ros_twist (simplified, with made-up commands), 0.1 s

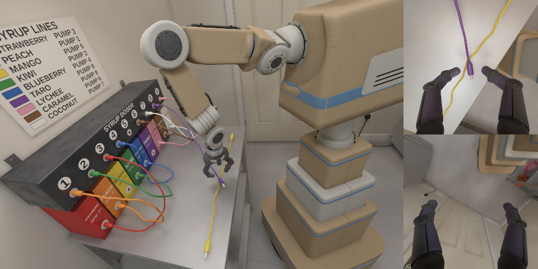R 271 -345 285, 0 0 -100, 0 100 0, 126, tips 0 -74 146, 0 74 147. L 29 492 56, 20 -1 -98, 1 -100 1, 41, tips 0 29 146, 0 -28 147. Base. Camera -477 569 609, 82 -8 -57, -25 -94 -22

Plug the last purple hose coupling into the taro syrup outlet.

right_twist: {linear: {x: 0.000, y: 0.000, z: 0.000}, angular: {x: 0.00, y: 0.00, z: 0.00}}
right_gripper: {position: 0.126}
right_thumb: {thumb_x: 0.000, thumb_y: 0.000, thumb_z: 0.000}
right_index: {index_x: 0.000, index_y: 0.000, index_z: 0.000}
left_twist: {linear: {x: -0.016, y: -0.001, z: -0.005}, angular: {x: 0.00, y: 0.00, z: 0.00}}
left_gripper: {position: 0.042}
left_thumb: {thumb_x: 0.000, thumb_y: 0.000, thumb_z: 0.000}
left_index: {index_x: 0.000, index_y: 0.000, index_z: 0.000}
cmd_vel: {linear: {x: 0.000, y: 0.000}, angular: {z: 0.00}}
